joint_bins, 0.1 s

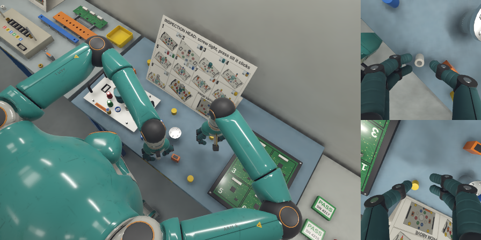R joints 75 62 -61 112 87 -92 -61, 417 -198 101, 0 0 -100, -59 81 -1, 30, tips 0 -24 145, 12 23 147, -12 23 147. L joints 98 20 -88 113 -94 76 72, 265 -65 42, 0 0 -100, 76 -65 -1, 30, tips 0 24 145, 12 -23 146, -12 -23 146. Torso joints 486. Base. Camera 99 -273 897, 36 24 -90, 60 -80 2

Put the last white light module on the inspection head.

128 128 128 128 128 128 128 60 128 128 128 128 128 128 128 128 128 127 127 127 127 127 127 128 42 128 127 128 128 128 128 128 128 128 128 128 128 128
